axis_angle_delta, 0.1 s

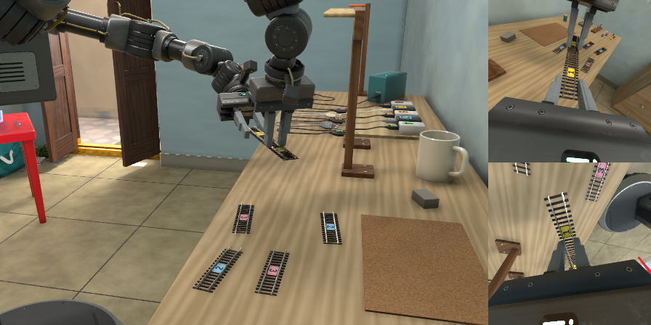R 484 -432 117, 4 24 -97, -98 18 0, 18. L 506 -313 101, -18 -91 -38, -98 19 1, 29. Camera 24 -1162 376, 45 83 -33, 88 -47 0

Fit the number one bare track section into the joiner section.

right position: 0.1 0.1 0.0; rotation: -0.75 0.64 -0.16 0.1; gripper: 0.0
left position: 0.1 0.1 0.1; gripper: 4.1
